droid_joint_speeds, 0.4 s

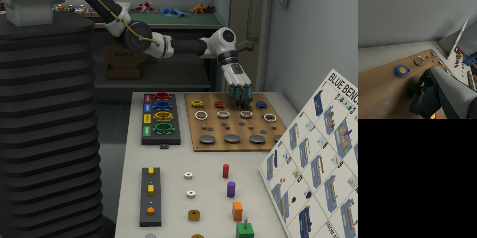R joints 35 5 47 -33 -85 97, 526 -392 9, 0 0 -100, -11 -99 0, 13, tips 17 26 106, 18 66 108, 6 44 72, -10 40 64, -21 39 58. Torso joints 457. Base. Camera -411 -1452 551, 50 77 -39, 84 -54 2

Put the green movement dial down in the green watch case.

[-0.03, 0.01, 0.12, 0.01, -0.07, -0.07, 1.00, -0.001, 0.005, 0.000, -0.001, -0.005, 0.000, 0.000, 0.000, -0.005, 0.000, 0.002, -0.007, -0.001, 0.001, -0.002, 0.000, 0.000, 0.000, 0.000]
